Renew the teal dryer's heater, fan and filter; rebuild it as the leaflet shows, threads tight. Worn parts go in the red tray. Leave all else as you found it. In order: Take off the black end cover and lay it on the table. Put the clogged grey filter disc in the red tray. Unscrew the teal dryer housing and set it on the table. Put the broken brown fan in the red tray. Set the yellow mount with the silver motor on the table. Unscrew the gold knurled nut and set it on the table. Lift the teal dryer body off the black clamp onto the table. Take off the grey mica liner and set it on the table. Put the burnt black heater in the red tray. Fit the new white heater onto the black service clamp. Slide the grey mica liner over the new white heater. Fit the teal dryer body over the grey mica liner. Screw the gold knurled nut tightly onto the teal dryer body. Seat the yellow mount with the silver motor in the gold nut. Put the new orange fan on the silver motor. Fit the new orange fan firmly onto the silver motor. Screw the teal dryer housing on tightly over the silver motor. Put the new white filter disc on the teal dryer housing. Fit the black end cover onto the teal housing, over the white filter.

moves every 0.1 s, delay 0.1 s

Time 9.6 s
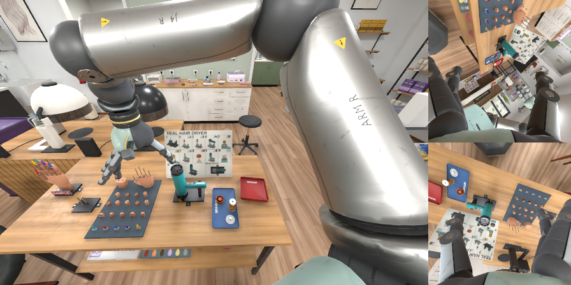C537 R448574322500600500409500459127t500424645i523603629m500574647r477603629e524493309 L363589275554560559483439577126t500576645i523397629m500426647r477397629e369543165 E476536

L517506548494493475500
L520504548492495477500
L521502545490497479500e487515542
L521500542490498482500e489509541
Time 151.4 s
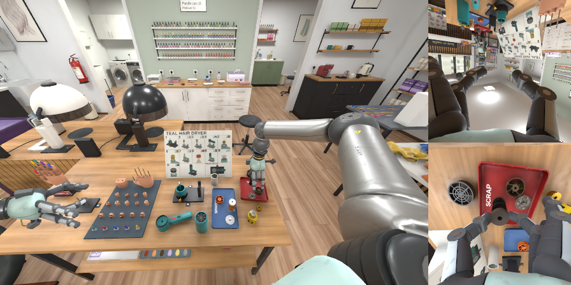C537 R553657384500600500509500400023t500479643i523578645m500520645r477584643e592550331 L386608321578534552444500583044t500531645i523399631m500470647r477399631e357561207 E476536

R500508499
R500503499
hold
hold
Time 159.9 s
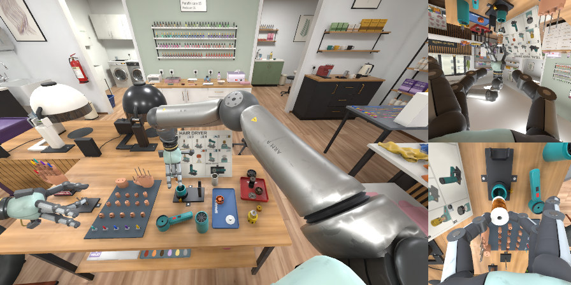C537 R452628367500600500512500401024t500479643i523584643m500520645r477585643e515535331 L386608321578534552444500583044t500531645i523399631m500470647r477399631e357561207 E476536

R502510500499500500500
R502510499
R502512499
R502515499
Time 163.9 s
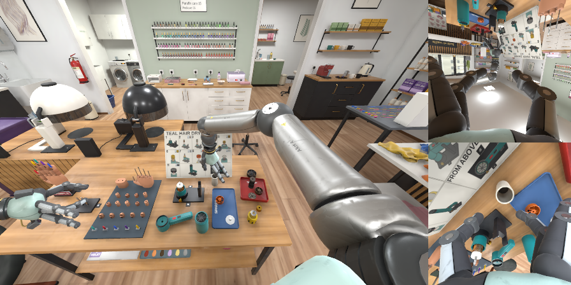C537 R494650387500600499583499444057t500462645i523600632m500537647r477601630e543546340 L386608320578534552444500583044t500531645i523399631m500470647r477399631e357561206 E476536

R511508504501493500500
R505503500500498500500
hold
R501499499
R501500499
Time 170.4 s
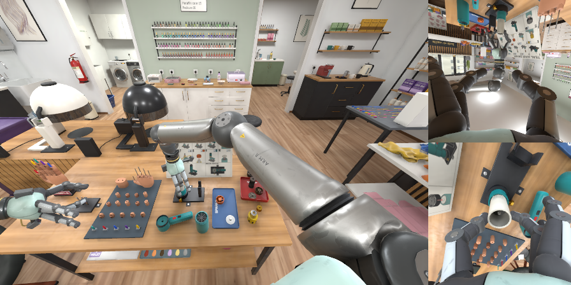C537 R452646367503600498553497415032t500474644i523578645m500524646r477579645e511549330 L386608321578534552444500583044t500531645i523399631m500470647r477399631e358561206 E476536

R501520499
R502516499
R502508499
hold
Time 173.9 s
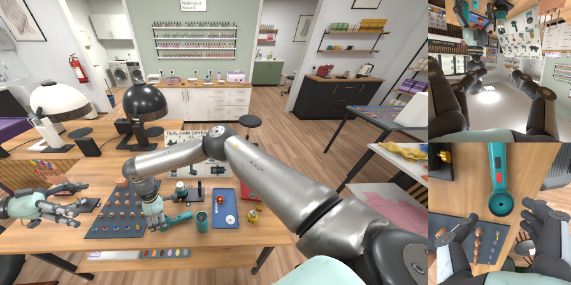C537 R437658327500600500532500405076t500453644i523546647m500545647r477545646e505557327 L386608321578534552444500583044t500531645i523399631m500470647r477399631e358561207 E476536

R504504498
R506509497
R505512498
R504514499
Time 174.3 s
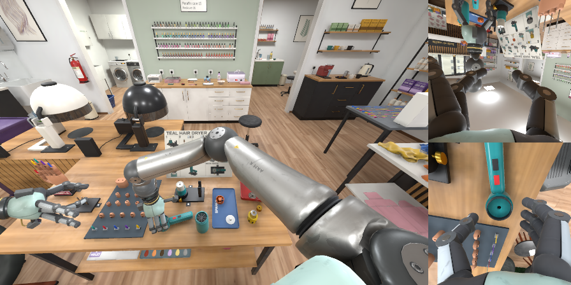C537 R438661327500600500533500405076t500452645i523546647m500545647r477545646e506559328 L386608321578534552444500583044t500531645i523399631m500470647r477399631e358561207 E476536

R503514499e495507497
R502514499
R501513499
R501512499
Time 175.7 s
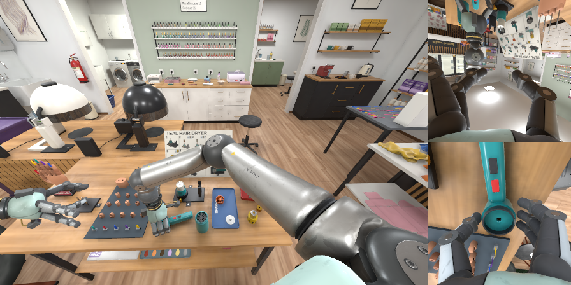C537 R439670327500600500533500405059t500460645i523537647m500537647r477536646e505564327 L386608321578534552444500583044t500531645i523399631m500470647r477399631e358561207 E476536

Rt500505500i500493500m500496500r500493500
Rt500518495i500494498m500490498r500494498
Rt500536487i500486496m500480495r500487496
Rt500547476i500479493m500471491r500479493
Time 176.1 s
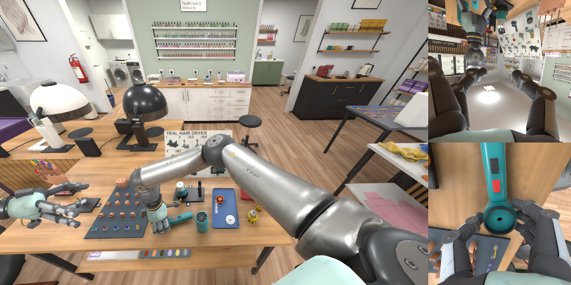C537 R439670327500600500533500405053t500465645i523527646m500536647r477528646e505564327 L386608321578534552444500583044t500531645i523399631m500470647r477399631e358561207 E476536

R501498499t500544477m500469490r500478492
R501489499t500546476i500476492m500464488r500473491
R502477500t500545477
R503466503500501500500
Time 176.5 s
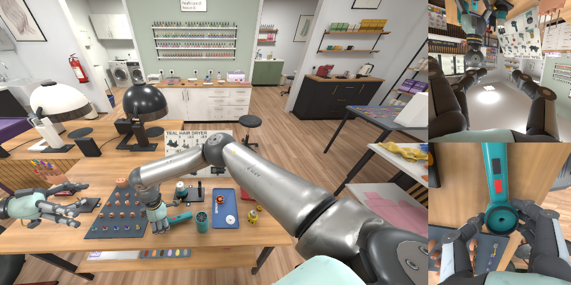C537 R439667327500600500533500405051t500468644i523527646m500536647r477529646e505563327 L386608321578534552444500583044t500531645i523399631m500470647r477399631e358561207 E476536

R503457507500502500500
R506452514500503500500e508466505
R509453522500505500500e507462502
R512457530500507500500e509468502
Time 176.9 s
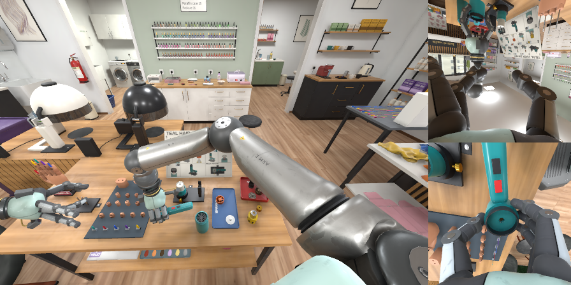C537 R440649331500600500529500404051t500468644i523527646m500536647r477529646e509552330 L386608321578534552444500583044t500531645i523399631m500470647r477399631e358561207 E476536

R515465536500508499500
R517473543500509500500e509483502
R518481547500510500500e505486500
R519489547500511500500e501495500
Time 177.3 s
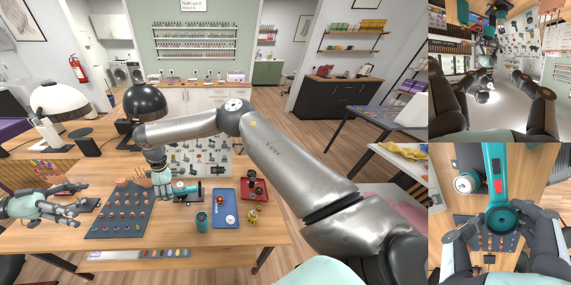C537 R446635348500600500517500401051t500468644i523527646m500536647r477529646e514540331 L386608321578534552444500583044t500531645i523399631m500470647r477399631e357561207 E476536

R517497542500510500500
R514505533500507500500
R510509522501505499500
R506507511
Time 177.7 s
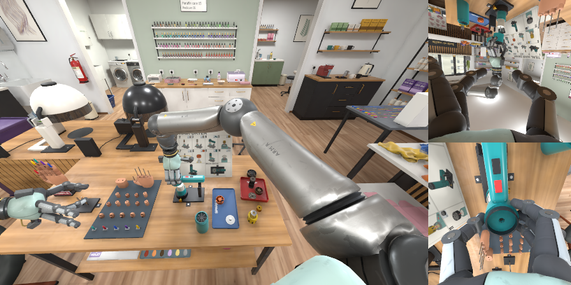C537 R452635365500600499504499400051t500468644i523527646m500536647r477529646e516540332 L386608321578534552444500583044t500531645i523399631m500470647r477399631e357561206 E476536

hold
hold
hold
R502504501499501496500
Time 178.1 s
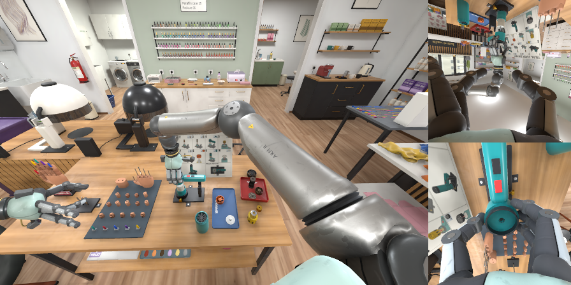C537 R453637367500600500502500400051t500468644i523527646m500536647r477529646e515542332 L386608321578534552444500583044t500531645i523399631m500470647r477399631e358561207 E476536

R503508502499501493500
R501509500500500495500
R501509499
R503512499
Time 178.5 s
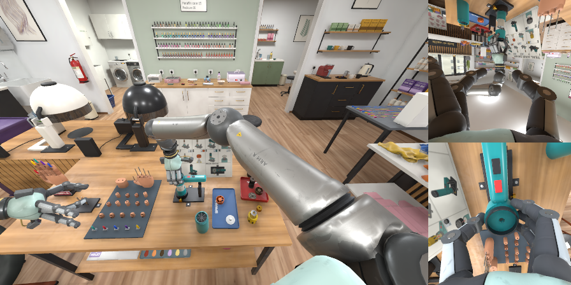C537 R453640368507600499502499400051t500468644i523527646m500536647r477529646e508545328 L386608321578534552444501583044t500531645i523399631m500470647r477399631e358561207 E476536

R503515499
R502518499
R502521498
R501520498
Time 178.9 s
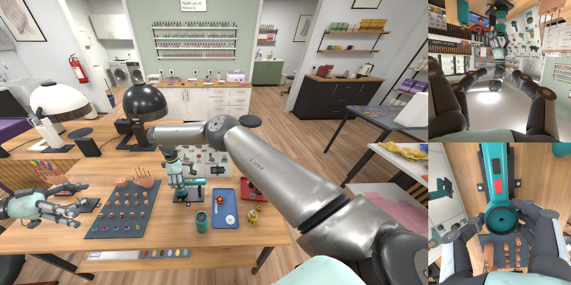C537 R453648368507600499501499400051t500468644i523527646m500536647r477529646e506550328 L386608321578534552444500583044t500531645i523399631m500470647r477399631e357561206 E476536

R502517499
R502509499
hold
hold
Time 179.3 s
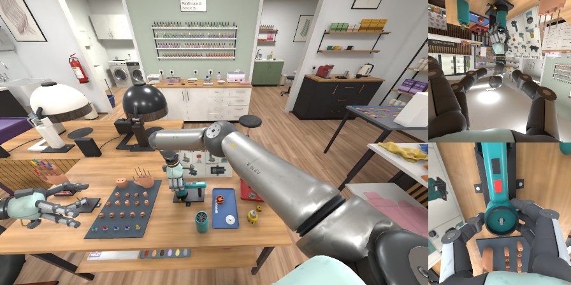C537 R453653368507600499502499400051t500468644i523526646m500536647r477528646e505554328 L386608321578534552444500583044t500531645i523399631m500470647r477399631e357561207 E476536

hold
Rt500539483i500484496m500469491r500479494
Rt500534489i500497500m500473494r500491499
Rt500508503i500523505m500496503r500519505
Rt500480507i500553498m500522504r500552498
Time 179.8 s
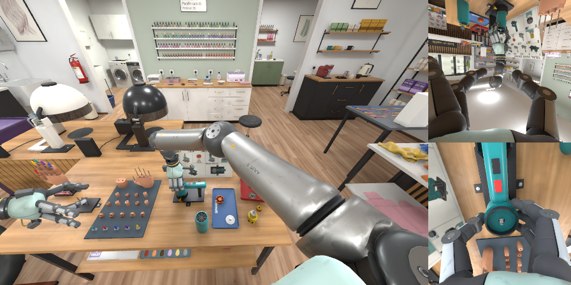C537 R453653368507600499502499400051t500468644i523527646m500537647r477529646e505554328 L386608321578534552444500583044t500531645i523399631m500470647r477399631e357561207 E476536

Rt500459502i500565487m500532500r500564487
Rt500460498i500547484
Rt500472495m500519495r500522488
Rt500486496i500510493m500509497r500513491
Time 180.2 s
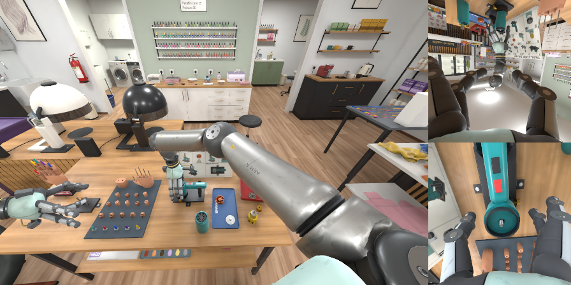C537 R453654368507600499502499400108t500440650i523589640m500565649r477588640e505555327 L386608321578534552444501583044t500531645i523399631m500470647r477399631e358561206 E476536

Rt500492498i500509493r500509492
Ri500507494
R502498499t500500499m500498500
R502491499t500505499m500495500
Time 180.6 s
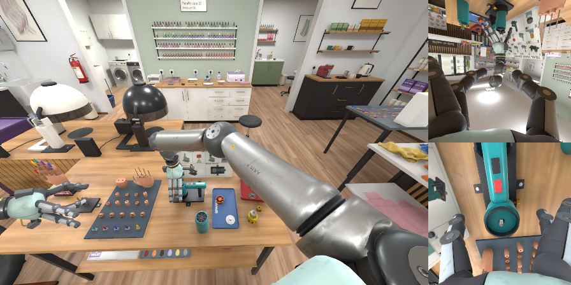C537 R453654368507600499502499400127t500425646i523601631m500573647r477600632e505555327 L386608321578534552444500583044t500531645i523399631m500470647r477399631e357561207 E476536

R502482499t500508499m500491500
R503476499t500509499m500490500
R505473498t500510500m500490500
R513478496499496500500t500509500m500490500
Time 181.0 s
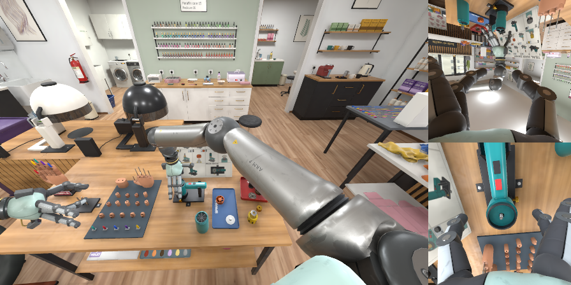C537 R453649368507600499502499400117t500432645i523600632m500566647r477598633e507550328 L386608321578534552444500583044t500531645i523399631m500470647r477399631e358561207 E476536

R525486495499492500500t500507500m500489500
R538492492500488501500t500506500m500489500
R547495490500484501500t500506500m500489500e551481517
R551497489499482501500t500507500m500489500e551481512
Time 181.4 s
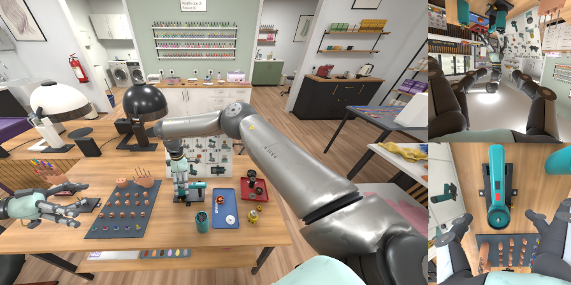C537 R463641366507600500513499401092t500442645i523600632m500551647r477598633e520542334 L387608321578534552444501583044t500531645i523399631m500470647r477399631e358561207 E476536

R553499488499482501500t500508500m500489500
R553501488499482501500t500509500m500489500
R553502489499481501500t500509500m500488500
R554504489499482501500t500509499m500495499e552500501
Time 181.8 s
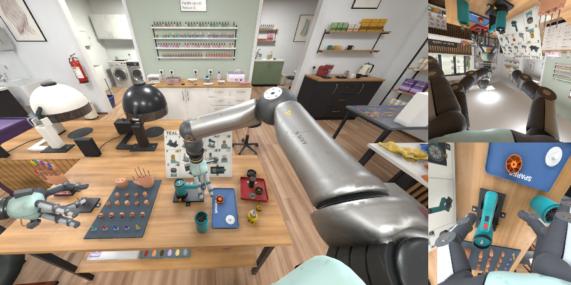C537 R484640362505600502539500408072t500450646i523600632m500539647r477598633e543535338 L386608321578534552444500583044t500531645i523399631m500470647r477399631e357561207 E476536

R553504488499482501500t500509499m500495499e553507499
R554505488499481501500t500508500m500497500e552506495
R553506489499482501500t500509500e550509492
R552507490499483501500t500501500m500499500e550513489
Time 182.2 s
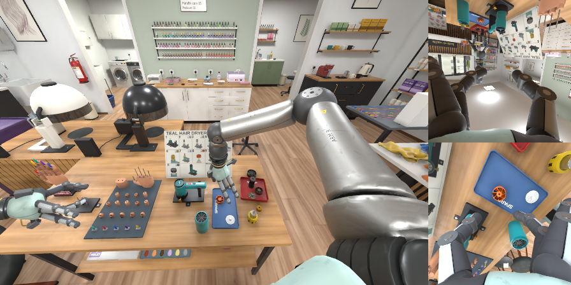C537 R507643357503600502563500422055t500459645i523600632m500531646r477598633e567535337 L386608321578534552444500583044t500531645i523399631m500470647r477399631e357561207 E476536

R552509489499482501500t500513498i500501499m500480495r500503497e550513485
R552512489499482500500t500501500i500503497m500499500r500505496e547518483
R551513489499482500500t500504500m500503501e545518480
R550516489498482501500t500501500r500503498e543520477
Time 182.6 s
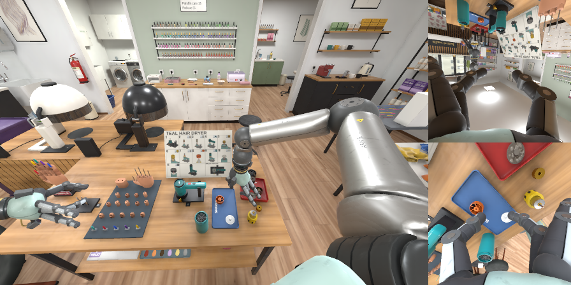C537 R529647353501600502581500442036t500467644i523599632m500520645r477598633e590542331 L386608321578534552444500583044t500531645i523399631m500470647r477399631e357561207 E476536

R549520489499483501500t500502500i500504496r500503497e539523475
R544524491499485500500m500502500e531523478
R537528492499487500500i500503498e523522482
R525528495500491500500e514518489
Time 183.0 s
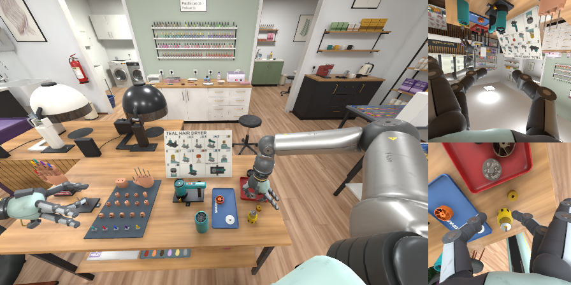C537 R549655350500600500593500464044t500468645i523600632m500529647r477602630e608550320 L386608321578534552444500583044t500531645i523399631m500470647r477399631e357561207 E476536

R513524497500495500500i500503497e504514496 Le500501503
R505514498i500501499
Ri500501499
R500500499
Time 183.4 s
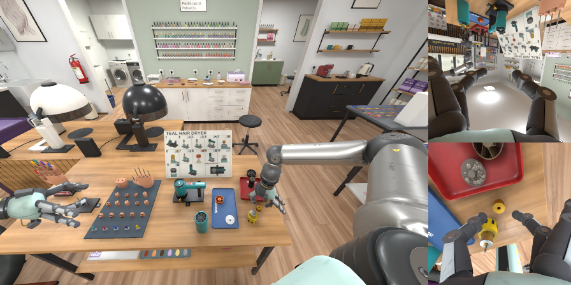C537 R556666348500600499596500472044t500468645i523602629m500530647r477603629e612557317 L386608321578534552444500583044t500531645i523399631m500470647r477399631e357561207 E476536

hold
hold
hold
R499499499
hold
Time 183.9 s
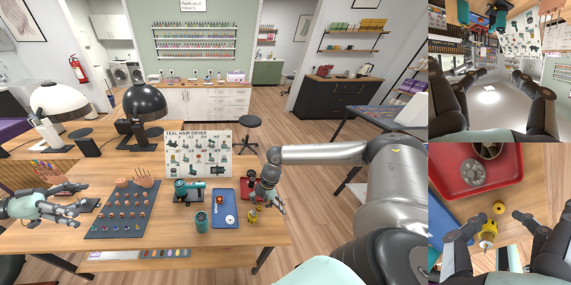C537 R556666348500600500596500472044t500468645i523603629m500530647r477603629e612557317 L386608321578534552444500583044t500531645i523399631m500470647r477399631e357561207 E476536

hold
hold
R500507500
R501514500
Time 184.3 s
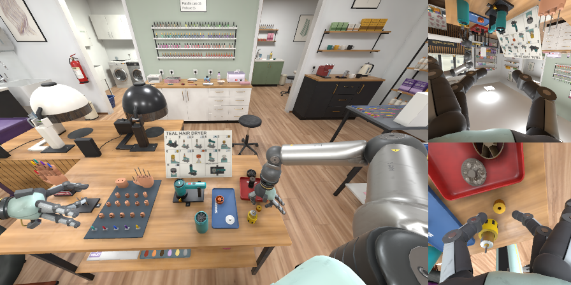C537 R556666348500600500596500472044t500468645i523603629m500530647r477603629e612557317 L386608321578534552444500583044t500531645i523399631m500470647r477399631e357561207 E476536

R501517499
R501515499
R501508499
hold
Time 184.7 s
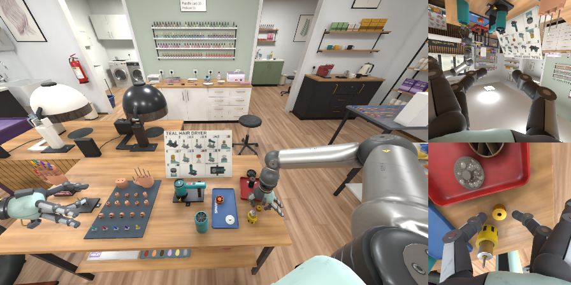C537 R556673348500600499596500472044t500468645i523603629m500530647r477603629e610559319 L386608321578534552444500583044t500531645i523399631m500470647r477399631e357561207 E476536

R500499499
hold
Rt500501500m500498500
Rt500505500m500495500
Rt500508500m500491500
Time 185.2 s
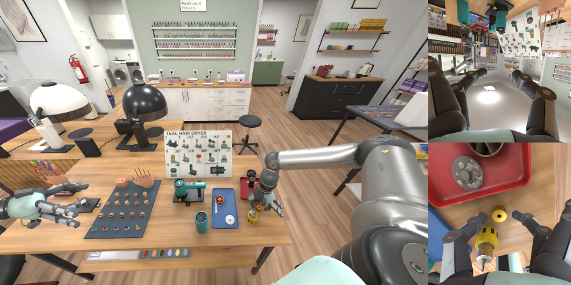C537 R556673348500600500596500472043t500469645i523603629m500529647r477603629e610559319 L386608321578534552444500583044t500531645i523399631m500470647r477399631e357561207 E476536

Rt500511500m500489500
Rt500512500m500489500
Rt500512500m500493500
Rt500503499i500499501m500494498r500499501
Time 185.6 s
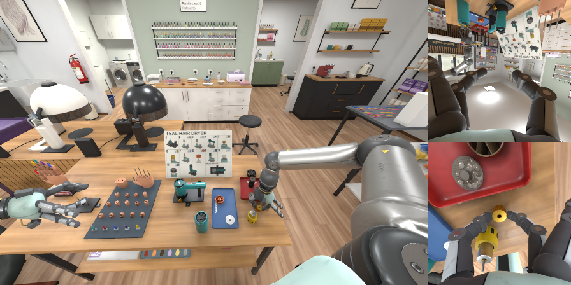C537 R556673348500600500596500472022t500479645i523603629m500519647r477603629e610559319 L386608321578534552444500583044t500531645i523399631m500470647r477399631e357561207 E476536

Rt500506497i500494505m500486494r500495504
Rt500510495m500478490r500494505
Rt500512495i500494505r500494505
R500498500t500514495i500494505m500480492r500494505
